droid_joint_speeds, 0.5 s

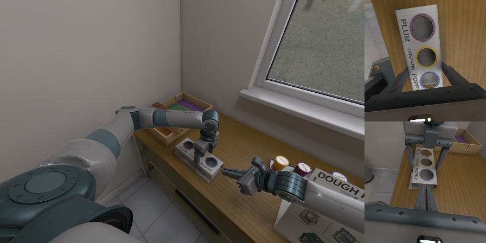R joints 70 31 -97 118 -133 38 26, 524 85 69, 21 71 -67, 96 -28 0, 4. L joints 63 41 -74 111 70 -95 147, 547 206 40, 0 1 -100, 99 -17 0, 102. Torso joints 657. Base. Camera 125 49 653, 63 44 -64, 57 -82 0

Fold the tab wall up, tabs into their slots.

[-0.25, -0.17, 0.16, 0.03, -0.40, 0.12, 0.23, 0.94, 0.00, 0.00, 0.00, 0.00, 0.00, 0.00, -0.01, 0.28, 0.000, 0.000, 0.000, 0.000]
